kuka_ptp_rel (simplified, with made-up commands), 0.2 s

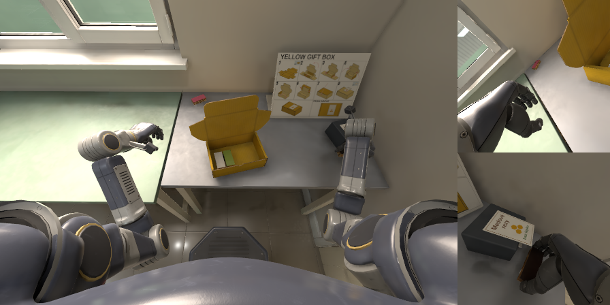R joints 52 30 -33 84 -16 -86 70, 474 -517 62, 17 0 -98, 2 -100 0, 74, tips 16 3 125, 21 92 126, 4 92 125, -13 89 122, -27 89 109. L joints 24 11 0 115 24 -85 -27, 469 279 127, 16 -3 -99, -97 17 -17, 32, tips 14 -24 124, 21 -70 125, 4 -71 125, -13 -71 122, -28 -73 109. Torso joints 578. Base. Head 0 58. Camera 102 -1 645, 53 0 -85, 0 -100 0

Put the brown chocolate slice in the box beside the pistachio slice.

R: PTP_REL {A1 -0.41, A2 0.55, A3 0.20, A4 6.28, A5 1.53, A6 -4.79, A7 -4.46}
R: GRIP(59.2)
L: GRIP(31.6)
